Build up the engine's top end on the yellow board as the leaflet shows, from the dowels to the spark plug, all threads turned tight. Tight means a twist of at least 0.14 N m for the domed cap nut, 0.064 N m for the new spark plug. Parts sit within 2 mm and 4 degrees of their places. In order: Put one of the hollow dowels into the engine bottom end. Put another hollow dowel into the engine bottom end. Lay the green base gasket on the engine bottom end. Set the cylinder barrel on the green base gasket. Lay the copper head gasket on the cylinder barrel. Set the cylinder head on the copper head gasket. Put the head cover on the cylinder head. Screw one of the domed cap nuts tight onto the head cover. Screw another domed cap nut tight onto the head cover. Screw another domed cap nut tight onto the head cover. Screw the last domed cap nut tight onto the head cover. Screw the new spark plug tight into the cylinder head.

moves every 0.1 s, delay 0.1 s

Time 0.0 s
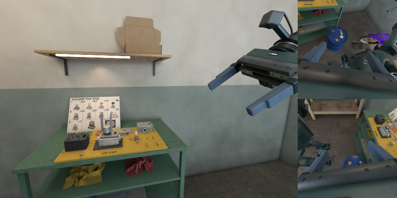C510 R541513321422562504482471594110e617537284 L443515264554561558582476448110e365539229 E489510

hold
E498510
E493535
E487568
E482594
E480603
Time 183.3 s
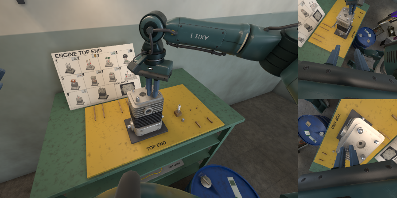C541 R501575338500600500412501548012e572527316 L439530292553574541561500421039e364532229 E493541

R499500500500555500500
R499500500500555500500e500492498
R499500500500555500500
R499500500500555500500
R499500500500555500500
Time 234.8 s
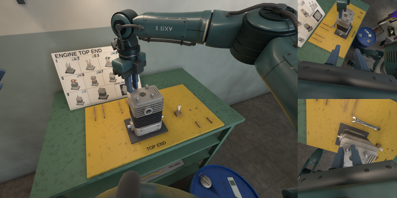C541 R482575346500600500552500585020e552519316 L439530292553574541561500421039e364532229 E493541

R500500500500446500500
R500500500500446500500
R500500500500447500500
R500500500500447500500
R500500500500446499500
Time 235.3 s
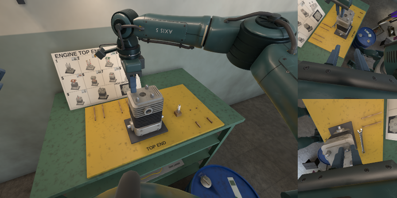C541 R482575346499600500459500591020e552523317 L439530292553574541561500421039e364532229 E493541

R500500500500446499500
R500500499500446500500
R500500499500449500487
R500500500500466500500
R500500500500486500500
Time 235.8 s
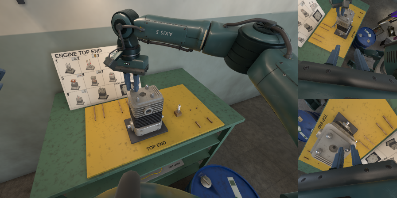C541 R482575346500600500402500521015e552526318 L439530292553574541561500421039e364532229 E493541

R499500500500504500500
R499500500500518500500e499495499
R499500500500534500500
R499500500500547500500
R500500500500553500500
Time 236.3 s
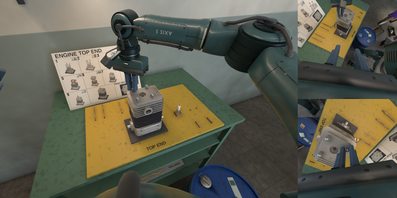C541 R482575346500600500412500548012e552525317 L439530292553574541561500421039e364532229 E493541

R500500500500554501500
R500500500500555501500
R499500500500555500500
R499500500500555500500e498492498
R500500500500555500500
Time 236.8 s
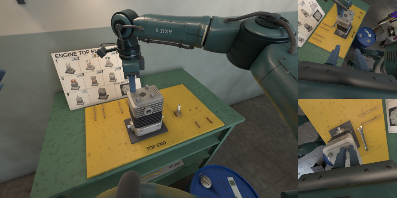C541 R482575346500600500492500600012e552523317 L439530292553574541561500421039e364532229 E493541

R500500500500555500500
R500500500500555500500
R500500500500555500500
R500500500500554500500
R500500500500554501500
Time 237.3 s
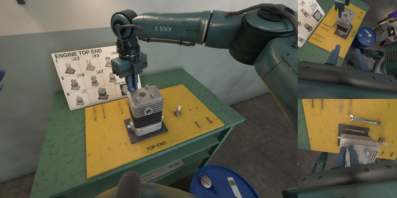C541 R483575346500600500579500561012e551519316 L439530292553574541561500421039e364532229 E493541

R499500500501555500500e498490496
R499500500500555500500
R499500500500555500500
R499500500500555500500
R499500500500554500500
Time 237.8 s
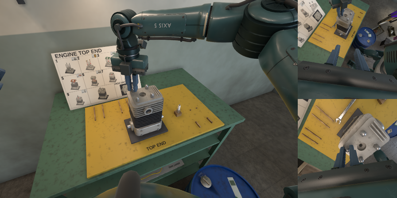C541 R483575346501600500594499467012e550515314 L439530292553574541561500421039e364532229 E493541

R499500500500555501500
R499500500500551501500
R499500500500533500500
hold
hold
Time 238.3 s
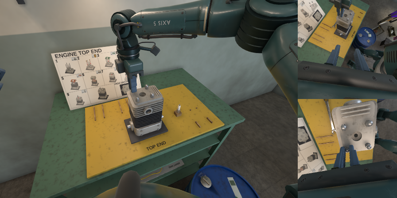C541 R483575346501600499543499410012e549512313 L439530292553574541561500421039e364532229 E493541

hold
R499500500500498500510
R499500500500495500508
R500500500500488500500
R501500500500479500500
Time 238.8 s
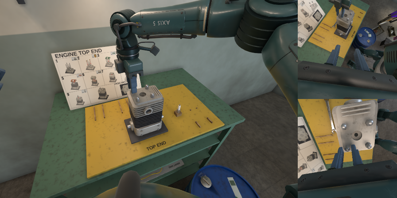C541 R482575346501600499547499412020e549512313 L439530292553574541561500421039e364532229 E493541

R501500500500466500500
R500500500500454500500e502504502
R500500501500448500500
R500500500500446500500
R500500500500446500500
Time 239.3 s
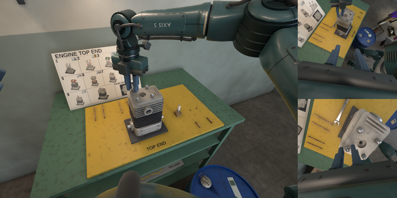C541 R482575346500600500594500466020e550514314 L439530292553574541561500421039e364532229 E493541

R500500500500446500500
R500500500500446500500
R500500500500446500500
R500500500501446500500
R500500500501446500500
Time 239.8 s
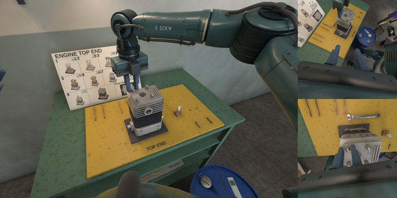C541 R482575346500600500581500559020e551519316 L439530292553574541561500421039e364532229 E493541

R500500500500447500500
R500500500500447499500
R500500500500446499500
R500500500500446500500
R500500500500447500500e500503501
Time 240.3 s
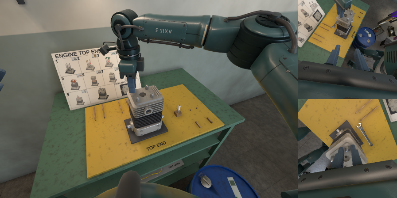C541 R482575346500600500496500600020e552522317 L439530292553574541561500421039e364532229 E493541

R500500500500447500500
R499500500500446500500
R500500500500446500500
R501500500500446499500
R500500500500449499487
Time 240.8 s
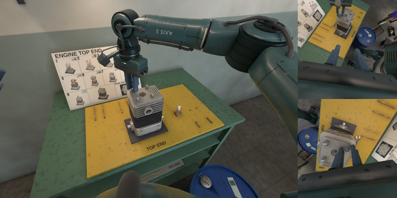C541 R482575346499600500415500553020e552525317 L439530292553574541561500421039e364532229 E493541

R500500500500466500500
R500500500500486500500
R499500500500504500500
R499500500500518500500
R499500500500534500500
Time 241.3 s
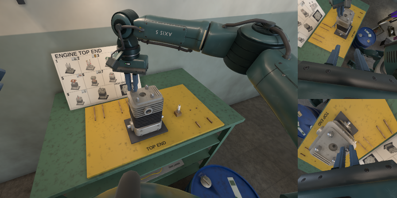C541 R483575346500600500402500522012e552526318 L439530292553574541561500421039e364532229 E493541

R499500500500547500500e500493498
R499500500500553501500
R499500500500555501500
R499500500500555501500
R499500500500555500500
